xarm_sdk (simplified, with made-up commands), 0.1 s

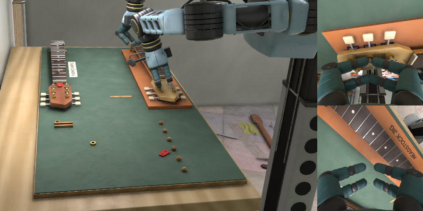R 473 -266 102, 0 0 -100, -78 63 0, 13, tips 19 -15 109, 19 15 109, -19 14 109, -19 -14 109. L 381 15 57, -36 0 -93, -2 -100 1, 4, tips 19 10 109, 19 -10 109, -19 -5 106, -19 4 106. Base. Camera 581 1346 574, -12 -91 -40, -99 10 7
right.set_servo_cartesian([473.3, -265.5, 102.5, -179.8, 0.0, -128.7])
right.set_gripper_position(101)
right.move_thumb(18.6, -14.8, 109.4)
right.move_index(18.6, 14.6, 108.9)
right.move_middle(-18.6, 14.1, 108.6)
right.move_ring(-18.6, -14.3, 109.0)
left.set_servo_cartesian([380.8, 15.0, 57.4, 179.5, 21.4, -1.6])
left.set_gripper_position(29)
left.move_thumb(18.6, 9.7, 109.3)
left.move_index(18.6, -10.3, 109.5)
left.move_middle(-18.6, -4.8, 106.1)
left.move_ring(-18.6, 4.5, 105.9)
base.move(0.0, 0.0, 0.0)

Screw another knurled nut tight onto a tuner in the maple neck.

right.set_servo_cartesian([473.8, -265.4, 102.2, -179.9, 0.0, -128.7])
right.set_gripper_position(99)
right.move_thumb(18.6, -15.1, 109.5)
right.move_index(18.6, 14.5, 108.9)
right.move_middle(-18.6, 13.9, 108.8)
right.move_ring(-18.6, -14.1, 108.9)
left.set_servo_cartesian([385.4, 27.3, 56.9, 180.0, 21.7, -36.6])
left.set_gripper_position(0)
left.move_thumb(18.6, -4.7, 95.7)
left.move_index(18.6, 11.6, 87.4)
left.move_middle(-18.6, 11.9, 89.6)
left.move_ring(-18.6, -11.0, 89.6)
